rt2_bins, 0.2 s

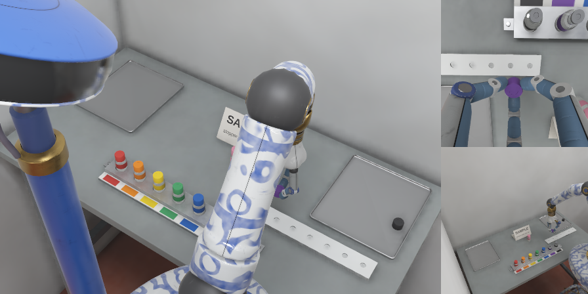R 454 87 106, -16 0 -99, 50 86 -8, 20, tips 0 -19 145, 15 9 145, -16 8 144. Base. Camera -327 -278 1134, 57 39 -72, 55 -83 0

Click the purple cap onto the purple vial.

0 100 154 130 126 136 128 245 128 128 128 128 128 128 128 128 128 128 128 128
